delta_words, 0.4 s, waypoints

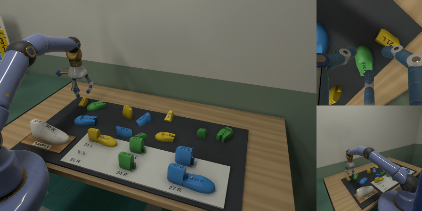R -404 620 1159, 0 100 0, 26 0 97, 49, tips 0 -32 147, 28 16 147, -28 16 147. Base. Camera 731, 0 52 85, 100 0 0

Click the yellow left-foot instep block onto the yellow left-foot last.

R left 21 down 13 away 35 tipaway 1 ccw 3 open 1t500500500i500500500m500500500 B500500500
